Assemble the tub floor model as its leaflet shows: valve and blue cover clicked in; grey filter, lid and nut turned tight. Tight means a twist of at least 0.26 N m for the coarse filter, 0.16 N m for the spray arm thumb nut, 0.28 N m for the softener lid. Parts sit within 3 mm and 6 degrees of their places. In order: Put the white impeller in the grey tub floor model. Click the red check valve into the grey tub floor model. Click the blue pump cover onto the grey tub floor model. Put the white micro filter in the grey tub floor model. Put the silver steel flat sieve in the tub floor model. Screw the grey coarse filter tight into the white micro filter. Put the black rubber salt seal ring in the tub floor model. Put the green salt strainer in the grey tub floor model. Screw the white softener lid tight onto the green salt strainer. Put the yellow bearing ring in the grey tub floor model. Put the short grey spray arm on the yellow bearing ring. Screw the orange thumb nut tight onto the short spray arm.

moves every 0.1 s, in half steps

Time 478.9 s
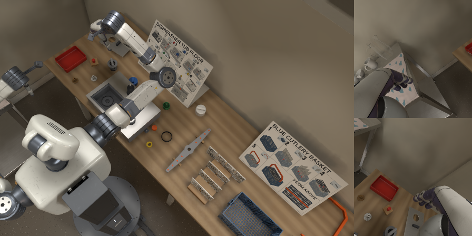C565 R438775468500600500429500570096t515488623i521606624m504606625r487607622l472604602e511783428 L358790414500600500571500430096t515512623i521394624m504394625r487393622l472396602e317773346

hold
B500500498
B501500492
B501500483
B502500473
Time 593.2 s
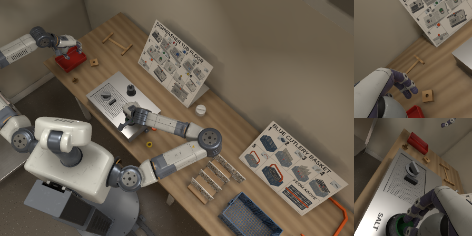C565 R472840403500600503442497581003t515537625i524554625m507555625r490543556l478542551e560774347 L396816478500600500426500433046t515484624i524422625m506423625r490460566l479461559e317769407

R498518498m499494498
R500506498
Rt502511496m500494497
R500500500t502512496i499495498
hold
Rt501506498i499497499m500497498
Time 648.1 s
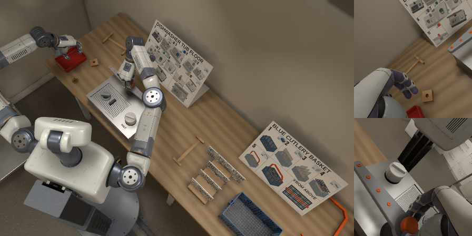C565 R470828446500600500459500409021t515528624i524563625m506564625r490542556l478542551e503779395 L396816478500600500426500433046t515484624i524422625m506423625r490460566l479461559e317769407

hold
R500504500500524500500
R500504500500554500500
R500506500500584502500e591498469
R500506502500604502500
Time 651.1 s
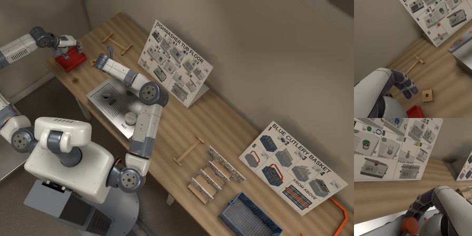C565 R469829446500600501600500491021t514528624i523563625m507565625r490543556l478542551e502763392 L396816478500600500426500433046t515484624i524422625m506423625r490460566l479461559e317769407

R500504500498598500500e452538518
R500502498500572500500e455500509
R500502500500540500500
R500502500
Rt503512497i499494498m499494498
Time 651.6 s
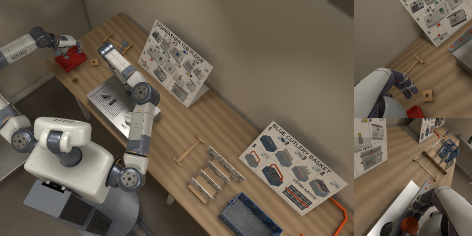C565 R470829446501600500581500441021t515528624i524563625m507565625r490543556l478542551e494768395 L396816478500600500426500433046t515484624i524422625m506423625r490460566l479461559e317769407

Rt503514496i499493498m499493498
Rt503516496i499492498m500492498
Rt501508498i499496499m500496499
Rt499500500i499500500m501500500
Rt500498500i500502500m500503500
Rt500496500i500504500m500505500
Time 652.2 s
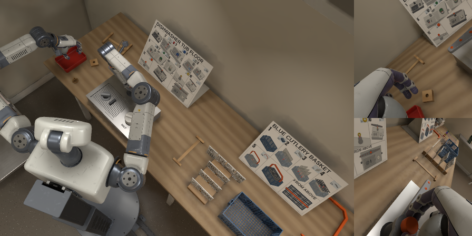C565 R470829446500600500581500441026t516525624i523565625m507567625r490543556l478542551e494768395 L396816478500600500426500433046t515484624i524422625m506423625r490460566l479461559e317769407

Rt500493500i500508500m500508500r500499502l500499502
Rt500495500m500506500r500499504l501497503
Rr501497505l501498505 L500500500
Rr500499506l500499503
R500500500500484500500r500500504l500500502
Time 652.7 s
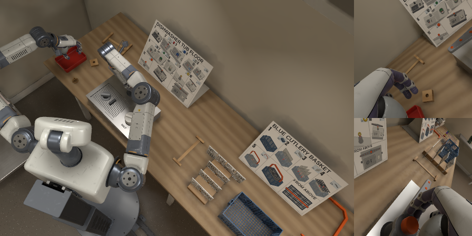C565 R469829446500600500581500442038t515520624i523573625m507573625r490540563l478539556e494768395 L396816478500600500426500433046t515484624i524422625m506423625r490460566l479461559e317769407

R500500500500460500500r500501503l500500502e526504497
R500498500500430500500r500500502e548510494
R500496498500404500500r500500502l501500502e563504489
R500494500500390500500l501500502e564466477
R500496500500384500500r500500501
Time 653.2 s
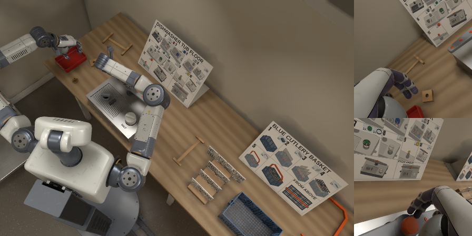C565 R469828446500600500599500511038t515520624i523573625m506573625r490541566l479539559e505767392 L396816478500600500426500433046t515484624i524422625m506423625r490460566l479461559e317769407

R500498498500384500500
R500502498498384500500
R502500500498384500500
R502500500500386500500e594500447
R500500500500384502500
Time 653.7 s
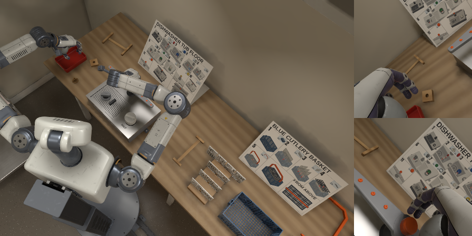C565 R469829446501600500543500590039t515520624i523573625m506574625r490541566l479539559e526762382 L396816478500600500426500433046t515484624i524422625m506423625r490460566l479461559e317769407

R500500500500384502500e586520444
R502500500500390502500
R502500500500400502500
R502502502498410502500
R500500504498414502500
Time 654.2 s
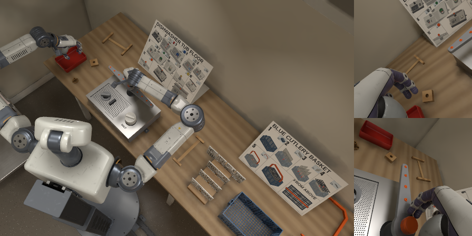C565 R469828445501600500457501590039t515520624i523573625m506574625r490541566l479539559e542768371 L396816478500600500426500433046t515484624i524422625m506423625r490460566l479461559e317769407

R500500504500416502500
R500500502500416502500
R502502502500414502500
R502502502498412500500
R500502502498402500500
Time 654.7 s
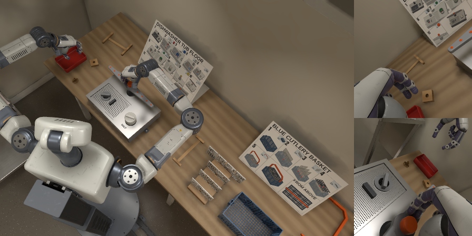C565 R470828446501600500407501537039t515520624i523573625m506574625r490541566l479539559e543781373 L396816478500600500426500433046t515484624i524422625m506423625r490460566l479461559e317769407

R498500500500392500500
R498502500500386500500e421522564
R498500500500384500500
R500500500500380500500
R500500500500380498500e376486559
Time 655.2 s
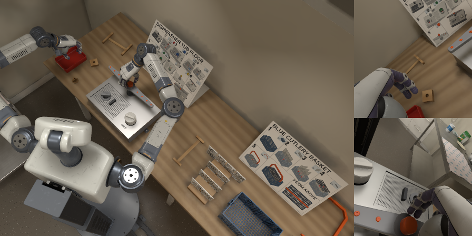C565 R469829446499600500419499442039t515520624i523573625m506574625r490541566l479539559e522787388 L396816478500600500426500433046t515484624i524422625m506423625r490460566l479461559e317769407

R500500500500396496500
R498498500500416496500e405468531
R500500500500446496500
R502498502500472496500e464478506
hold
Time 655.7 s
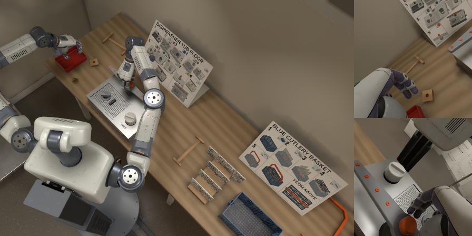C565 R469828446500600500459499409039t515520624i523573625m506574625r490541566l479539559e503782395 L396816478500600500426500433046t515484624i524422625m506423625r490460566l479461559e317769407

hold
hold
R500500500t500504500i500496500m500495500
hold
Rt499504500i500495500m500495500
Rt499503500i500495500m500495500
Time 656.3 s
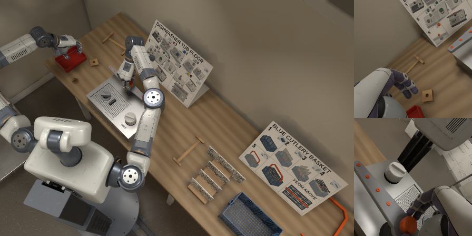C565 R469828446500600500459500409030t515524624i523569625m506569625r490541566l479539559e502781395 L396816478500600500426500433046t515484624i524422625m506423625r490460566l479461559e317768407

Rt500503500i500495500m500495500
Rt500503500i500495500m500495500
Rt500504500i500501500m500499500
Rt500504499i500497499m500497498
Rt501512497i499493498m499494497r500500497l500501498
Rt502518495i499489497m499490496l501500497
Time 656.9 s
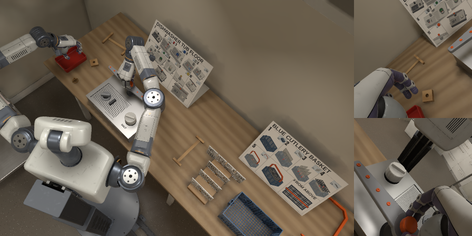C565 R469829446500600500459500409023t515527624i524565625m506565625r490541564l479540558e502781395 L396816478500600500426500433046t515484624i524422625m506423625r490460566l479461559e317768407

R500500500500506500500t502518495r500500497l501500497
R500498500500528500500t502518495i498489497m500490496r500500497l501500498
R500498500502554500500r500500497l500500498
R502500500502584500500r500500497l500500498e595504467
R502500500502604502500r500500497l500500498
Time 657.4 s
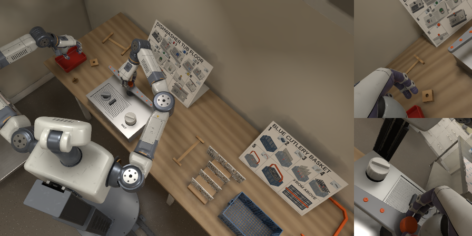C565 R469829446501600500425501434021t515527624i523564625m506563625r490540560l479539554e513782392 L396816478500600500426500433046t515484624i524422625m506423625r490460566l479461559e317769407

R502500500500616502500e620498442
R502500502500618502500t502519494i499490497m500491497r500501497l500501498
R502500500502620502500e601478432
R502498500502616502500
R500498500502606502500r499501499l500501499e556440443
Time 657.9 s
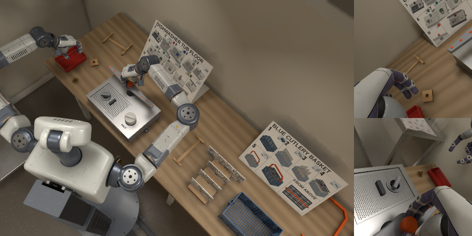C565 R469829446501600499404501528021t514528624i524564625m507564625r490541557l479540552e538779377 L396816478500600500426500433046t515484624i524422625m506423625r490460566l479461559e317768407

R500500500502596502500e527416457
R500498500502590502500
R500498500502580500500
R500498500500576500500
R500498500500574500500t504519494r500501499
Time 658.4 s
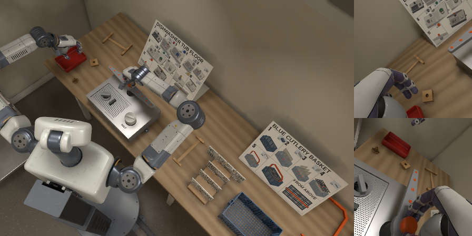C565 R469829446500600500446500584021t514528624i524564625m507564625r490542556l478541551e539758370 L396816478500600500426500433046t515484624i524422625m506423625r490460566l479461559e317769407

R500498500500574500500e472460505
R498498500500576500500e484502516
R498498500500582500500
R498498500500596500500
R498498500500610500500
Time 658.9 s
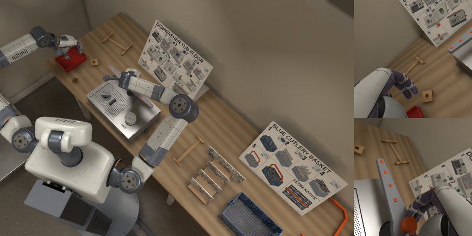C565 R470829446500600500517500599021t515527624i524564625m507563625r490543556l478541551e531753374 L396816478500600500426500433046t515484624i524422625m506423625r490460566l479461559e317769407

R498498500500618500500
R498498500500618500500e402494554
R498498502500620498500
R498498502500620498500e403514548
R498498502498618500500
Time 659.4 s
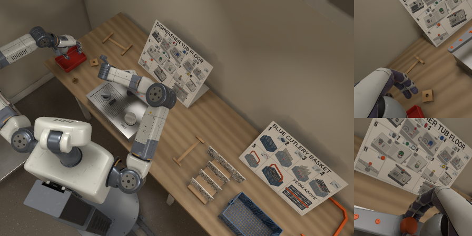C565 R470829446500600501592499538021t514527624i524563625m507563625r490543556l478541551e510752386 L396816478500600500426500433046t515484624i524422625m506423625r490460566l479461559e317769407

R498498502498618500500e443578547
R498498502498620500500e461610545
R500498500498612500500t506519495m499490496e455576531
R500498500498594500500e448524516
R498498500500570500500e456496505
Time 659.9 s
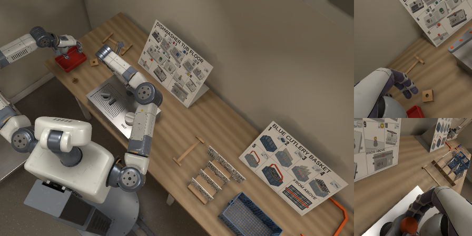C565 R469829446501600500587499451021t514527624i524564625m506564626r490543556l478541551e497768394 L396816478500600500426500433046t515484624i524422625m506423625r490460566l479461559e317769407

R500498500500538502500
hold
R500498502
R500498502498502502500
hold
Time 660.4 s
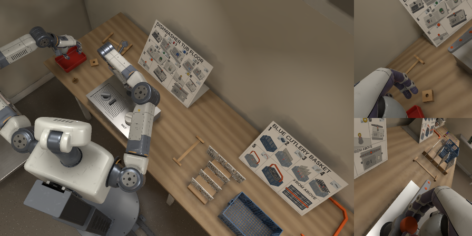C565 R469829446501600500581500441021t515528624i524564625m506564626r490543556l478541551e494767395 L396816478500600500426500433046t515484624i524422625m506423625r490460566l479461559e317769407

hold
Rt505517495m500491496
Rt502508498i499496499m500496498
Rt500499500i500501500m500501500
Rt500497500i500503500m500503500
Rt501496500i500504500m500504500
Rt501493500i500508500m500509500r500498502l500499502
Rt500495500m500508499r500498506l501498505
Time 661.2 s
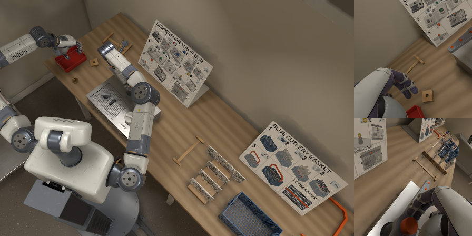C565 R470828446500600500581500441036t515521624i524571626m506572626r490541557l478541552e494767395 L396816478500600500426500433046t515484624i524422625m506423625r490460566l479461559e317769407

Rt500498500i500504500m500504499r500498505l500499504
hold
R500502498500482500500m500499500r500501504l500500502
R500502498500458500500r500500504e530506497
R500500500500426500500r500501503e550512494
